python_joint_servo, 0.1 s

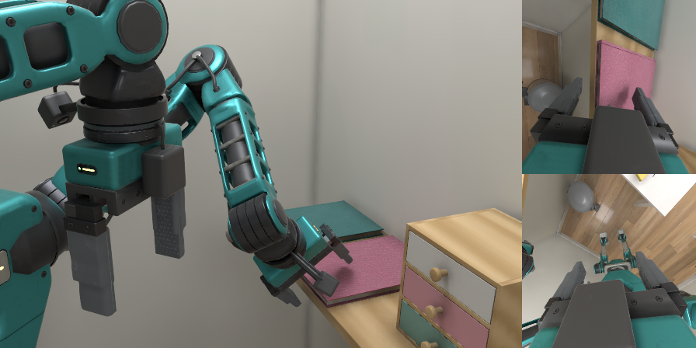R joints 143 10 -101 82 -38 97 -110, 346 8 1283, 0 0 -100, 0 -100 0, 94. L joints -34 137 30 124 -98 93 18, 399 378 1093, 17 71 -69, 62 46 63, 94. Torso joints 228. Camera 618 -336 1522, -38 86 -33, 91 40 0
right.servo_j([2.501, 0.175, -1.771, 1.425, -0.667, 1.702, -1.927])
right.gripper.move(0.094)
left.servo_j([-0.594, 2.389, 0.527, 2.164, -1.704, 1.618, 0.312])
left.gripper.move(0.094)
torso.move(0.228)

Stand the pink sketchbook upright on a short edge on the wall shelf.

left.servo_j([-0.619, 2.386, 0.511, 2.162, -1.766, 1.594, 0.446])
